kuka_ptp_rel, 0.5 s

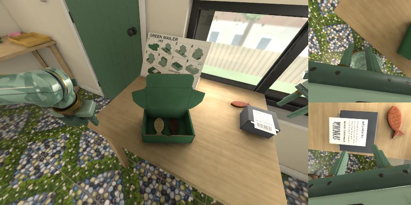R joints 105 71 -100 58 147 -105 -62, 507 -551 136, 6 34 -94, 99 -17 1, 58. L joints 116 60 -108 131 108 -92 100, 439 240 137, 21 0 -98, 1 -100 1, 30. Torso joints 250. Base. Head 0 46. Camera 185 1 506, 70 0 -72, 0 -100 0

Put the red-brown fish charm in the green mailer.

R: PTP_REL {A1 0.11, A2 0.18, A3 0.00, A4 0.36, A5 -0.10, A6 0.03, A7 0.18}
L: PTP_REL {A1 0.02, A2 0.15, A3 0.00, A4 0.13, A5 -0.03, A6 0.00, A7 -0.02}
SET_base({forward 49.2, left -6.7, turn_left 3.99})
